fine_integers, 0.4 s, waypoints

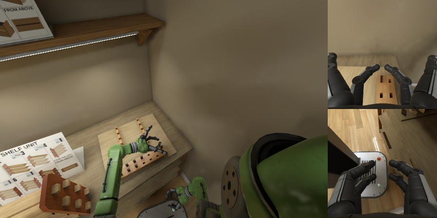R 183 -95 644, 0 71 -71, 100 0 0, 30, tips 18 -23 146, 18 23 146, -18 23 146, -18 -23 146. L 472 -111 956, 17 -94 -31, -98 -18 0, 126, tips 18 102 130, 18 -101 130, -18 -13 147, -18 13 147. Base. Head -18 48. Camera 106 -25 1662, 64 -21 -74, -31 -95 0
18278,-9453,64364,-17594,-17628,-7248,2985,1836,-2318,14607,1842,2267,14636,-1842,2258,14597,-1842,-2303,14626,47250,-11111,95589,15860,-13250,11571,12610,1827,10163,12995,1842,-10092,12985,-1842,-1329,14663,-1842,1311,14682,0,0,0,-3149,8365

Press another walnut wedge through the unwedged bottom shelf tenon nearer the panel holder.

18292,-9467,64357,-17590,-17622,-7246,2958,1835,-2375,14597,1842,2241,14631,-1842,2230,14590,-1842,-2391,14602,47233,-10962,88900,15928,-13276,11578,12610,1827,10109,13021,1842,-10099,12974,-1842,-1320,14667,-1842,1318,14678,1,-5,0,-3147,8366
